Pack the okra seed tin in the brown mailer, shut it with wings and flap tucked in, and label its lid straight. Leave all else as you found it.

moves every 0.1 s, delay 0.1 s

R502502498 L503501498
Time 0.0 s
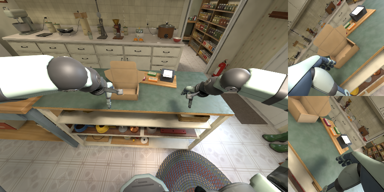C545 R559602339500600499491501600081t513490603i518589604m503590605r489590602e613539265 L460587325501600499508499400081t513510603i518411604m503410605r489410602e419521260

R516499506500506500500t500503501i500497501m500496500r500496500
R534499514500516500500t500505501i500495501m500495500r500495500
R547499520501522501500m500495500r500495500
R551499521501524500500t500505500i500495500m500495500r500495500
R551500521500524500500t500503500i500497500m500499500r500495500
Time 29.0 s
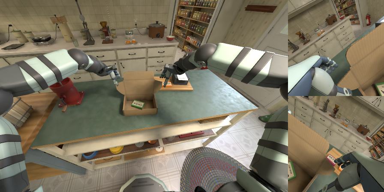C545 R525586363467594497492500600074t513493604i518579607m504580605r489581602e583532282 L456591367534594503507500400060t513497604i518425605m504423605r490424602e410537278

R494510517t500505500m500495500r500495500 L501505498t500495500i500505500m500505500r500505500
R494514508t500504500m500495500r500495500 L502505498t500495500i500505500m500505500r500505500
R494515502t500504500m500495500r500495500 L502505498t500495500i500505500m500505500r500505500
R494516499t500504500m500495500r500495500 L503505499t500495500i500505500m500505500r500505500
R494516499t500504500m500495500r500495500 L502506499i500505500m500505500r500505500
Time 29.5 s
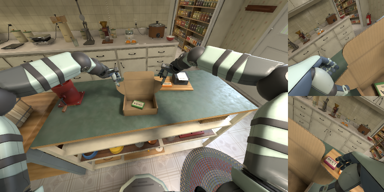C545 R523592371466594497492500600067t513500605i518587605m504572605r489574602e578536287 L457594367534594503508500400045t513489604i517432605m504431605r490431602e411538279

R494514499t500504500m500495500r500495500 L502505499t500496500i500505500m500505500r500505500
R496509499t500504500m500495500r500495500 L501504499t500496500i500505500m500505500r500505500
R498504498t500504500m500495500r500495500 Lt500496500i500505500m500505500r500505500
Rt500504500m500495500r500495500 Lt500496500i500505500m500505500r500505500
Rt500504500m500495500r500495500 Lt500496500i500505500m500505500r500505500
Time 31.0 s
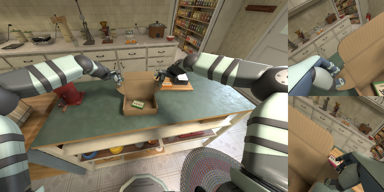C545 R520598371466594497493500600039t513517605i518587605m503549605r490551602e577538289 L458596367534594503508500400005t512472605i517455606m504454605r490454602e411539279

Rt500505500m500495500r500495500 Lt500495500
Rt500505500m500495500r500495500 Lt501495498i500504499m500501499r500505500
Rt500505500m500499500r500495500 Lt501490496i500508498m500502498r500502499
Rt500504500r500497500 Lt502485494i499510496m500503497r500503498
Rt500505500 Lr501503498
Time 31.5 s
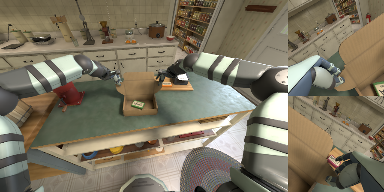C545 R520598371466594497493500600029t513524605i518587605m503543606r489544602e577538289 L458596367534594503508500400000t513470605i518458606m504457605r489458603e411539279

Rt500505500 Lt501485494i499509496r501502499
Rt500505500 Lm500503499
Rt500505500 Lr500502499
Rt500501499m500499499r500504500
Rt500506498i500497501m500497499r500517500
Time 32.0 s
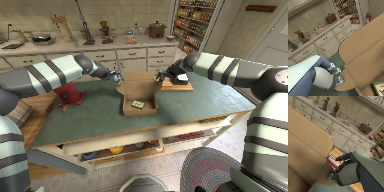C545 R520598371466594497493500600024t513530605i518587605m503544606r489543603e577538289 L458596367534594503508500400000t513469604i519458605m503457605r490458602e411539279

Rt501510496i500494502m500496498
Rt501513495i500492502m501495498
Ri500503499
Rt501510496i501497500m501494497
Ri502493502
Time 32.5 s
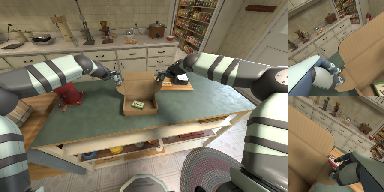C545 R520598371466594497492500600017t513534603i518581607m504545606r489559603e577538289 L458596367534594503508500400000t513469604i519458605m503458605r489458602e411539279

Ri503493502
Ri502493501
Ri500493501
Ri499493501
Rt501509497i499493501
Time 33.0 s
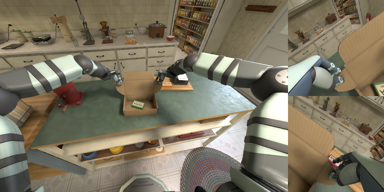C545 R520598371466594497492500600013t513534603i520573608m504544606r489560603e577538289 L458596367534594503508500400000t513469604i519458605m503458605r489458602e411539279

Ri499493501
hold
hold
Rt499496501i499519497m500499500r500496500
Ri499517497r500494500 Li497510496r501503499
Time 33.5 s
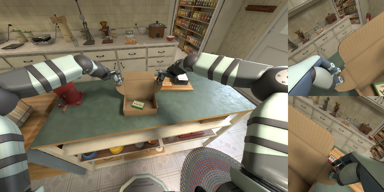C545 R520598371466594497492500600008t513534604i519564609m504544606r489560603e577538289 L458596367534594503508500400000t513469604i519458605m503458605r489458602e411539279

Rr500494500
Ri499503498r500494500
Rt500499500i499499499r500494500
Ri500497499r500494499 Li500509497
R500499498500501500500i500495500r500494499 L500499498499499500500
